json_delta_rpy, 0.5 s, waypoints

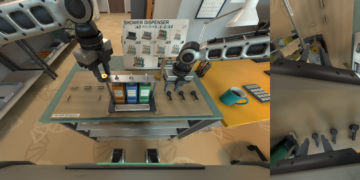R 412 -190 56, 0 1 -100, 2 -100 -1, 42. L 381 124 186, 0 0 -100, 89 -46 0, 34. Base. Head 0 52. Camera 115 0 434, 62 0 -79, 0 -100 0

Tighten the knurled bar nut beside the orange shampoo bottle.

{"right": {"position": {"x": -0.1, "y": 0.2, "z": 0.2}}, "left": {"position": {"x": -0.1, "y": -0.1, "z": 0.2}, "rotation": {"roll": 0.0, "pitch": -0.1, "yaw": 67.8}}, "head": {"pan": 0.1, "tilt": -0.1}}
